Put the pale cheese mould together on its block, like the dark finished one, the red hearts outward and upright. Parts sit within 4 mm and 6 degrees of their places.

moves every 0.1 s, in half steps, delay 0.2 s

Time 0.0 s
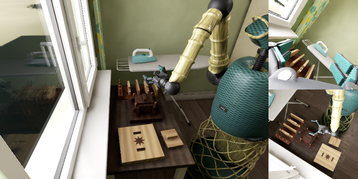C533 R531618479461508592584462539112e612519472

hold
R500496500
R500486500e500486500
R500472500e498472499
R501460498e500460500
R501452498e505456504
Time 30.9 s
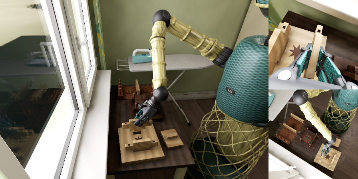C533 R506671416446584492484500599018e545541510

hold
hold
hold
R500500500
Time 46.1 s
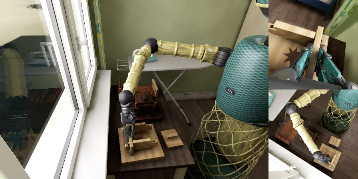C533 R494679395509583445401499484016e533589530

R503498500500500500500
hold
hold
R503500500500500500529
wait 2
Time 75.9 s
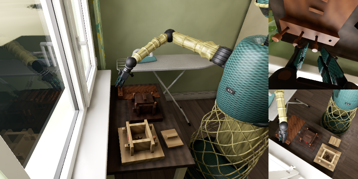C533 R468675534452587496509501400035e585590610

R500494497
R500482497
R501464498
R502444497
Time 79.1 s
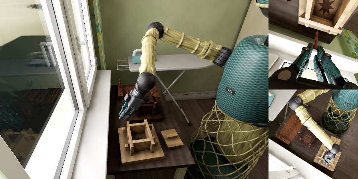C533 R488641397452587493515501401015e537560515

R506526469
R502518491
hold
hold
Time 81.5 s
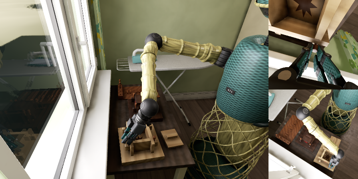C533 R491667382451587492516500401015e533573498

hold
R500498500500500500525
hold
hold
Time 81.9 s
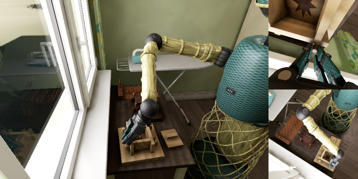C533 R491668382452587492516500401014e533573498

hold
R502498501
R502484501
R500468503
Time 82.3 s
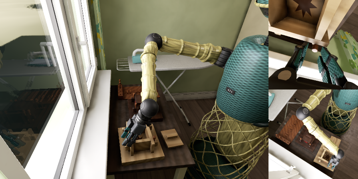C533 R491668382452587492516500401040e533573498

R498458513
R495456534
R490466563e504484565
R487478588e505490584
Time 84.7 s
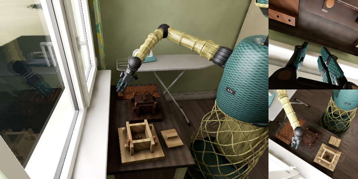C533 R475657492452587495511500401040e567577592

R484498601
R484500601500502500500
R486502599
R487506598502502501500
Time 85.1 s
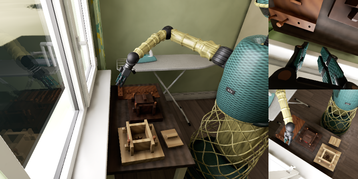C533 R472657514452588496511501401040e579583604

R485518596
R487532588
R490550563
R495562536500502500500
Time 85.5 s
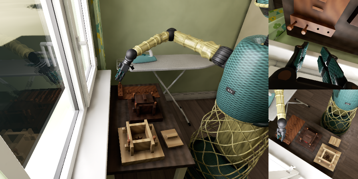C533 R469659537452588496510501400040e589589613

R500558513
R502540501
R502518497
R502504494
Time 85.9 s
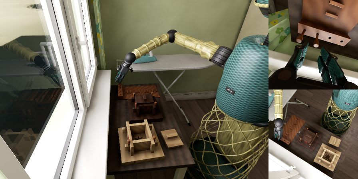C533 R467671547452588496509500400040e591593614

hold
hold
hold
hold
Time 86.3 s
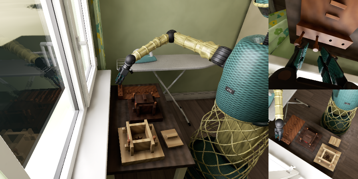C533 R467674547452588496509501400040e591592614

R503498500
R503500500
hold
hold
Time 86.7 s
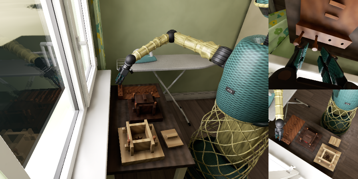C533 R467674546452588497509501400040e591593614

R498504503
R499504502
hold
hold
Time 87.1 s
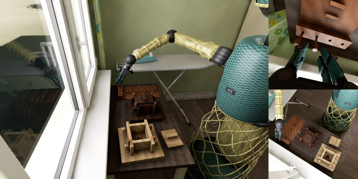C533 R467674546452588496509501400040e591593614

hold
R500498497
R500498497500500503460
hold
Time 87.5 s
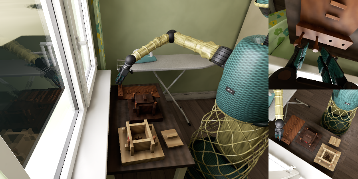C533 R467675547452588496509501400040e591593614

R502500501500500500500
hold
R500498500
R500484500
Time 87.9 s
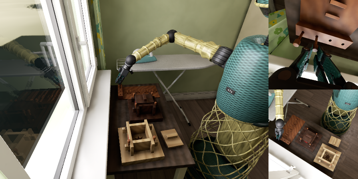C533 R467675546451587497509501400015e591593614

R501464498
R501438498
R504420495
R506408485
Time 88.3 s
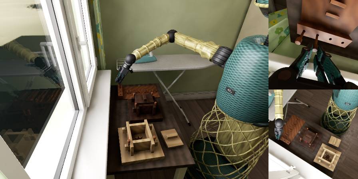C533 R467671547451587496509501400015e592593615

R513404470
R524416448501498498500
R532434427e487484490
R537456410e478482483
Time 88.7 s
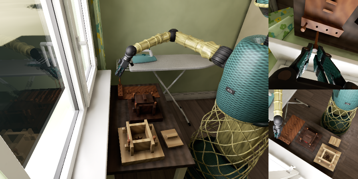C533 R468652544451587496509501400015e594590616

R542476401500498500500e471478478
R543486400e470476477
R544492401500498500500
R543494402
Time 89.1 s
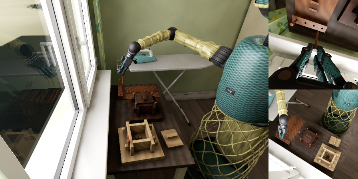C533 R476642526451587496510501400015e590586612

R541494406498498499500
R542494404
R543492400500498500500
R543492400500496500500e453468450
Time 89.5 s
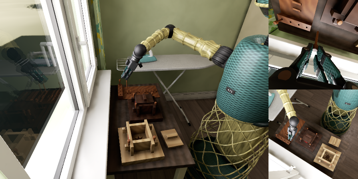C533 R485640504451587496511501401015e581579605

R542492401e454470448
R542494404e451468438
R543492402
R542492401500498500500
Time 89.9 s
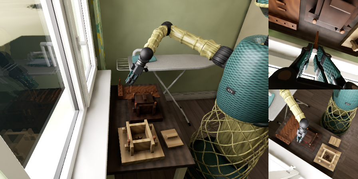C533 R494639482451587495512501401015e571571594

R542492401500496500500
R542494401e455468424
R543494402e456474422
R542492404498498499500
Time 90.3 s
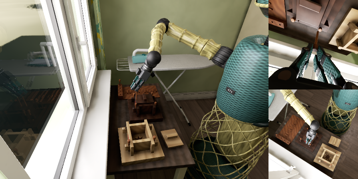C533 R503637461451587494514501401015e560562578

R542492404
R543498402500498500500
R541508406e465484404
R536526415
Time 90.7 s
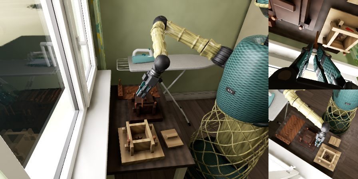C533 R513635439451587493515501401015e551556559

R530542430
R518544459
R509538484
R502522497
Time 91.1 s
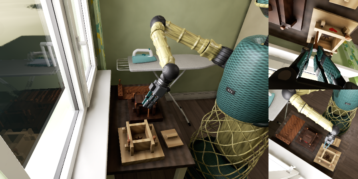C533 R520641421451587494515501401015e544554538

hold
hold
hold
hold
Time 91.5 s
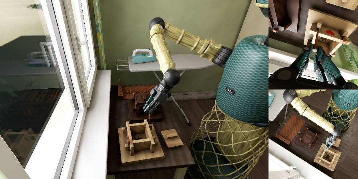C533 R521646418451587493515501401015e542556535

hold
R499500502
hold
hold
hold
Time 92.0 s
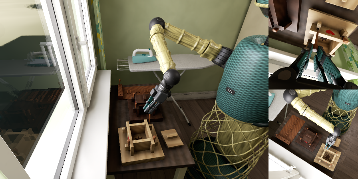C533 R521646418451587493515501401015e542556535

R500508500
R498514499503498500500
R498520499e493514492
R500522497e492518494
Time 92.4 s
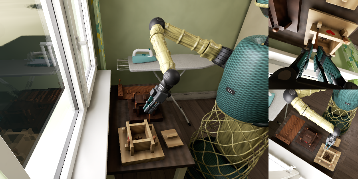C533 R521647419451587493515501401015e542556535

R498522499
R500518500
R502516501
R500518500
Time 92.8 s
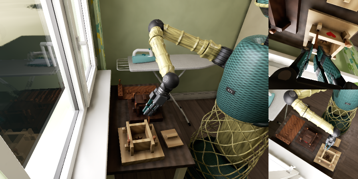C533 R521651418451587494516502401015e541559534

R500524500
R501532498
R501540498
R500540500
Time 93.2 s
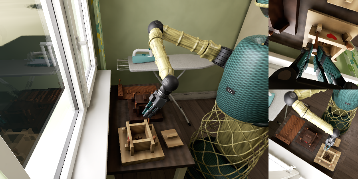C533 R521656418451587494516502401015e540561533

R500534500e492522497
R503528500e492522497
R503520500
R500514500
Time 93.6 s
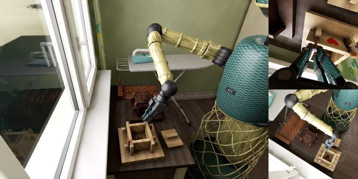C533 R521664418451587494516502401015e538565531

hold
hold
hold
R501500498500500500525
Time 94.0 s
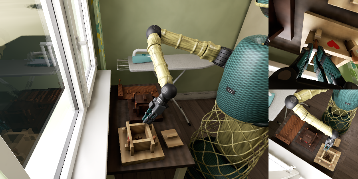C533 R521668418451587494516502401015e537567531

hold
hold
hold
R502490501
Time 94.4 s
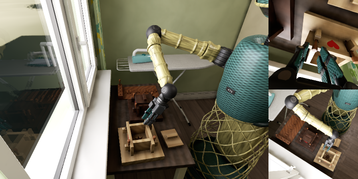C533 R521668418451587494516502401040e537567531

R500474500
R498456506
R494442518500502500500
R483442542e522478557
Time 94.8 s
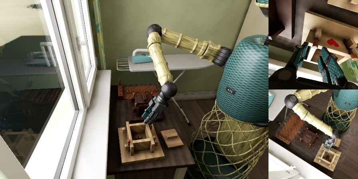C533 R521664418451587493516502401040e538566531

R472458571500504500500e528492583
R464478591500506500500e532502594
R461492598500510500500e534510595
R461502598500512500500e534518591
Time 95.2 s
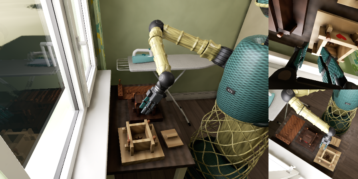C533 R516653430451587494514502401040e543561543

R460506597500512500500e536518585
R461508598502512501500e537520580
R461508598502514501500e538524579
R463508600500514500500e542526577
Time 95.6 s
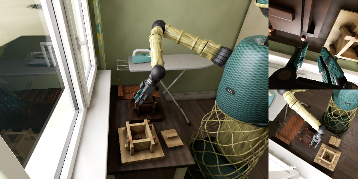C533 R507654452451587498506501400040e551564564

R462506601500514500500e545524574
R462506601500514500500e546526569
R463508600502512501500e545528564
R461508598502512501500e544528558
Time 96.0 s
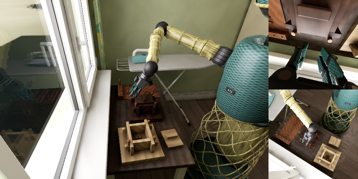C533 R499656475451587503495501400040e560570581

R461506598501514498500e544528555
R463506600501514498500
R463506600500514500500
R463506600502512501500
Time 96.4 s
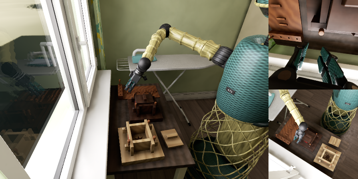C533 R490658498452588508486501401040e570576595

R463508600502512501500
R463508600500514500500
R461506598500514500500
R461506598502512501500
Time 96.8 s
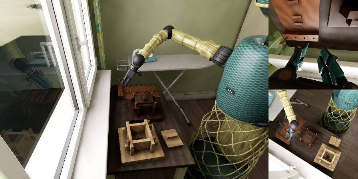C533 R482660520453588512477501403040e580582605

R461508598502512501500e528528523
R462510597502510501500
R462516597502508501500
R468526583500506503500
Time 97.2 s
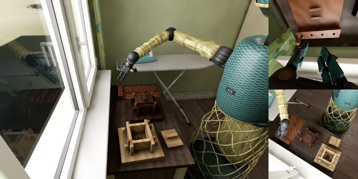C533 R473662543455588516468501405040e587587611

R477540560
R488548533
R496544509
R501532498
